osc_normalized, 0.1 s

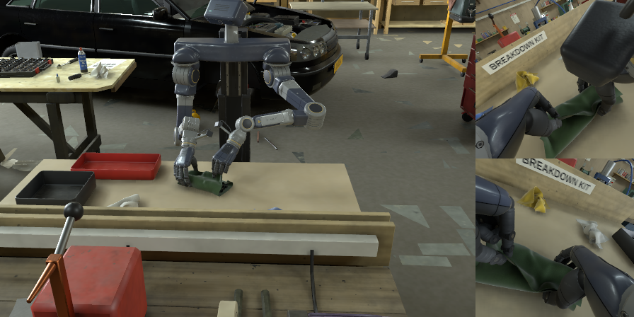R 484 -139 841, 11 23 -97, 92 -40 1, 49, tips 15 14 124, 21 78 125, 4 78 125, -13 72 122, -28 74 109. L 505 -39 881, -1 -26 -96, -90 42 -11, 0, tips 14 -40 125, 17 -51 126, 6 -44 70, -10 -40 62, -21 -40 56. Base. Camera 2179 155 1744, -90 -6 -43, -6 100 -1

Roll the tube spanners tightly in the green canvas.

[0.000, 0.000, 0.000, 0.000, 0.000, 0.000, 0.03, 0.000, 0.000, 0.000, 0.000, 0.000, 0.000, 0.000, 0.000, 0.000, 0.000, 0.000, 0.000, 0.000, 0.000, 0.000, 0.000, 0.000, 0.000, 0.000, 0.000, 0.000, 1.00, 0.000, 0.000, 0.000, 0.000, 0.000, 0.000, 0.000, 0.000, -0.007, 0.000, 0.000, 0.000, 0.000, 0.000, 0.000, 0.000, 0.000, 0.000]
